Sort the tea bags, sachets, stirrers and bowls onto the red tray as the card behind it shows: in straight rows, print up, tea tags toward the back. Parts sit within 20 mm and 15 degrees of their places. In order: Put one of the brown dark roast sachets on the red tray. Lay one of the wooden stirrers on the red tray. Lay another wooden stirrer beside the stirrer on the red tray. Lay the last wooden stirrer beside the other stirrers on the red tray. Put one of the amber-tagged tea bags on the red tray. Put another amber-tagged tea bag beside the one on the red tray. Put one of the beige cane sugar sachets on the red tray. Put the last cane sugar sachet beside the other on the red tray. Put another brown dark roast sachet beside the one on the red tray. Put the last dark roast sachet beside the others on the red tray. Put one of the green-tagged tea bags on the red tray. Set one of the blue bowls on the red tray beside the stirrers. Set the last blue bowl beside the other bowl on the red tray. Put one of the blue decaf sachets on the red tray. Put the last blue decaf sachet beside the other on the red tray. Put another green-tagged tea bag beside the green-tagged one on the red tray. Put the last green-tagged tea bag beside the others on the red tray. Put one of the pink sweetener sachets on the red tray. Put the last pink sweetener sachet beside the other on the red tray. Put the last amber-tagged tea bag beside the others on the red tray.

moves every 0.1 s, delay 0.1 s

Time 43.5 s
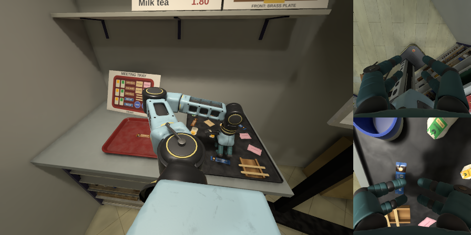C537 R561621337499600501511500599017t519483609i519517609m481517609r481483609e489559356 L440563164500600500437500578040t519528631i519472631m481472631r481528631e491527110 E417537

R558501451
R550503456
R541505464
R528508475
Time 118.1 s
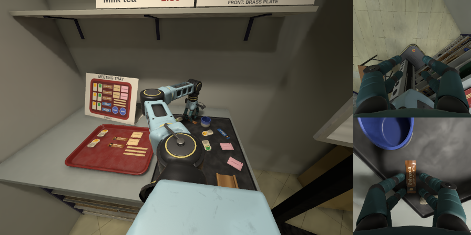C537 R524622412500600499434499425026t519479631i519521631m481521631r481479631e477560352 L440563164500600500437500578040t519528631i519472631m481472631r481528631e491527110 E417537

R502507500
R504513500
R504514500
R502510500
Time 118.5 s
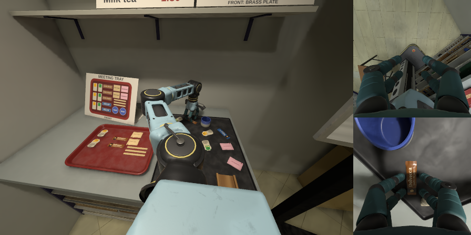C537 R525624412500600499434499425026t519479631i519521631m481521631r481479631e478561353 L440563164500600500437500578040t519528631i519472631m481472631r481528631e491527110 E417537

hold
hold
hold
R501501499t500505500i500495500m500495500r500505500
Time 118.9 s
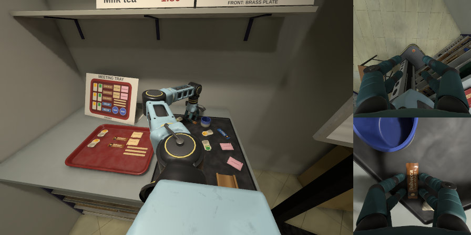C537 R525626412500600500434500425026t519479631i519521631m481521631r481479631e478561353 L440563164500600500437500578040t519528631i519472631m481472631r481528631e491527111 E417537

hold
hold
Rt500505500i500494500m500494500r500505500
Rt500505500i500494500m500494500r500505500
